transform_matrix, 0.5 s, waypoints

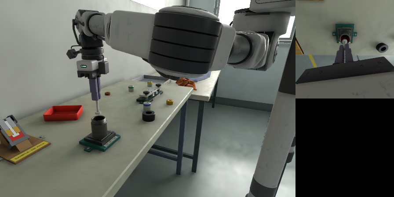R 590 320 171, 0 -1 -100, 57 -82 0, 5. Base. Camera 74 587 356, 68 -66 -33, -70 -72 1
matrix: 0.819 0.574 -0.002 0.590 0.574 -0.819 -0.006 0.320 -0.005 0.004 -1.000 0.171; gripper: 0.005
base: 0.000 0.000 0.000

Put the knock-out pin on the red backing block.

matrix: 0.819 0.574 -0.002 0.591 0.574 -0.819 -0.006 0.320 -0.005 0.004 -1.000 0.157; gripper: 0.000
